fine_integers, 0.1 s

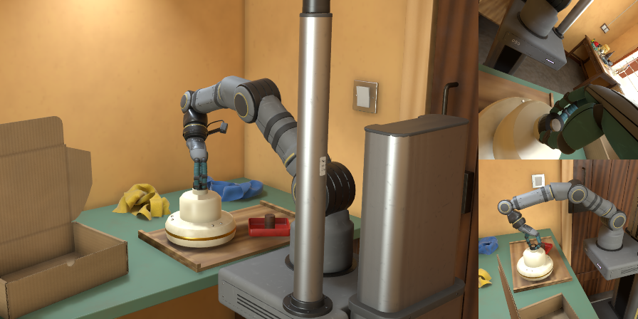R 482 5 159, 0 0 -100, -81 58 0, 26, tips 15 20 104, 20 58 105, 3 59 105. Base. Camera -790 904 617, 75 -61 -25, -63 -78 0
48245,491,15909,14333,-27935,-38,2594,1507,1994,10413,2024,5803,10494,269,5892,10482,0,0,0

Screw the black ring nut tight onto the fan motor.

48259,643,15867,9643,-29881,-33,1140,1409,4341,9612,1833,4595,10190,462,4637,10081,20,2,1
